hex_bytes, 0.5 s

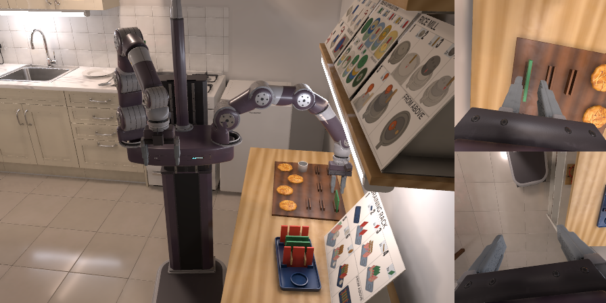R -220 609 1104, 0 100 0, 100 0 4, 94. L 479 898 1366, -4 98 -21, -99 -1 15, 30. Base. Camera 998, 0 46 89, 100 0 0

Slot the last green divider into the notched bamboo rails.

7FF7FB8018008008000008007DC803800800800AF1800800800
